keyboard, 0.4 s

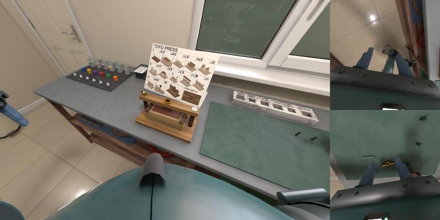R 677 401 153, -1 100 1, 27 0 96, 52. L -452 259 183, 1 100 0, 87 0 50, 60. Base. Camera 477, 0 72 69, 100 0 0

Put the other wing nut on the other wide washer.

R> d21 f4 s7 q2
